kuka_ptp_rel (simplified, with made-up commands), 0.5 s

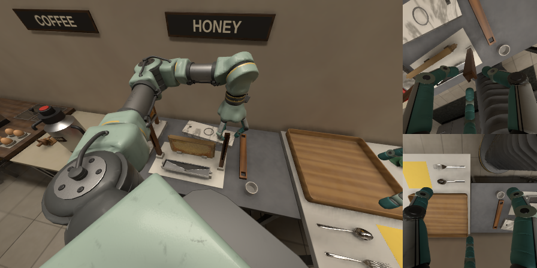R joints 114 43 -92 106 -111 122 113, 451 -206 398, 0 0 -100, 0 100 0, 142, tips 0 -82 147, 71 41 147, -71 41 147. L joints 92 48 -81 119 -126 123 -33, 426 216 289, 0 0 -100, 47 -88 0, 50, tips 0 34 146, 28 -16 146, -28 -16 146. Torso joints 421. Base. Head 41 47. Camera 86 52 676, 51 45 -73, 66 -75 0

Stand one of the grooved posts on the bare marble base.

R: PTP_REL {A1 0.01, A2 0.04, A3 0.02, A4 0.06, A5 0.01, A6 0.00, A7 0.02}
L: PTP_REL {A1 -8.79, A2 0.38, A3 -2.61, A4 0.48, A5 -5.38, A6 -7.66, A7 3.53}
L: GRIP(36.3)
L: SET_thumb({thumb_x 0.0, thumb_y 1.0, thumb_z 2.8})
L: SET_index({index_x 5.5, index_y -3.1, index_z 3.6})
L: SET_middle({middle_x -5.5, middle_y -3.1, middle_z 3.6})
